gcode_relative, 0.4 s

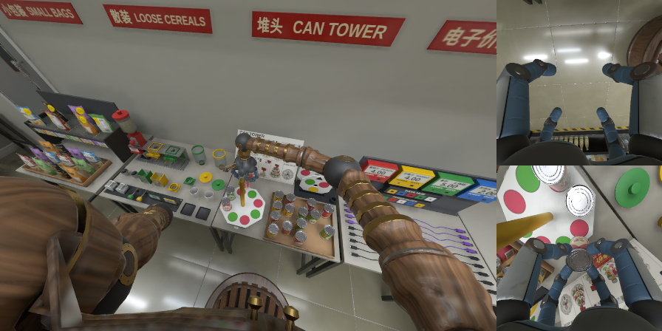R 664 169 140, -1 -1 -100, 100 -4 -1, 45, tips 0 -32 178, 33 0 177, 0 32 177, -32 0 177. L 80 783 26, 0 0 -100, 64 -77 0, 120, tips 0 70 179, 69 0 179, 0 -69 179, -69 0 179. Base. Camera 112 23 934, 63 15 -76, 23 -97 0

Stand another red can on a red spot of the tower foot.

T1 G91 G1 X-18.2 Y19.0 Z-41.5 A0.0 B0.0 C0.0 S30.5
T2 G91 G1 X-0.1 Y-0.3 Z0.4 A0.0 B0.0 C0.0 S120.6
